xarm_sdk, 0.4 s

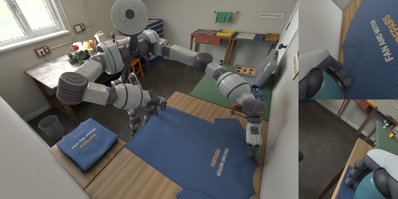R 457 -40 21, 0 1 -100, -28 96 1, 52, tips 22 24 152, 30 94 154, 6 97 154. L 1053 130 22, 22 10 -97, -56 83 -4, 53, tips 21 -22 153, 30 -94 154, 6 -97 154. Base. Camera 1077 -550 797, -64 44 -63, 62 78 -8
right.set_servo_cartesian([457.2, -39.6, 20.6, 179.2, 0.2, -163.6])
right.set_gripper_position(369)
right.move_thumb(21.9, 23.8, 152.4)
right.move_index(29.8, 94.2, 154.0)
right.move_middle(6.0, 97.4, 153.6)
left.set_servo_cartesian([1053.4, 130.1, 22.3, -177.5, 14.0, -145.3])
left.set_gripper_position(377)
left.move_thumb(21.1, -22.0, 153.0)
left.move_index(30.0, -93.7, 154.2)
left.move_middle(6.0, -96.7, 154.0)
base.move(0.0, 0.0, 0.0)

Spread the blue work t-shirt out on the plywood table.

right.set_servo_cartesian([457.8, -39.6, 18.9, 179.1, 0.1, -163.6])
right.set_gripper_position(124)
right.move_thumb(22.2, 42.6, 149.9)
right.move_index(29.7, 79.2, 152.4)
right.move_middle(5.9, 85.4, 152.6)
left.set_servo_cartesian([1054.3, 129.9, 19.6, -177.2, 14.0, -145.3])
left.set_gripper_position(131)
left.move_thumb(22.3, -42.1, 150.6)
left.move_index(30.0, -79.1, 153.0)
left.move_middle(6.0, -84.5, 153.6)
base.move(0.0, -0.2, 0.0)
